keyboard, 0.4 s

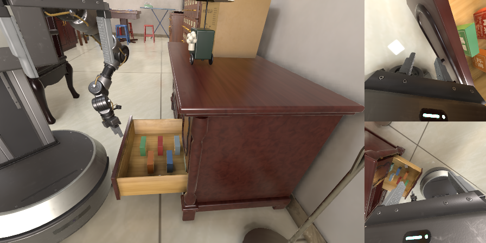R -173 78 287, 0 100 0, -63 0 -78, 110. L -348 626 801, 26 97 3, 75 -18 -63, 50. Camera 720, 3 55 84, 100 -5 0

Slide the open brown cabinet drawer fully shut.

L> d26 f1 w2 l2
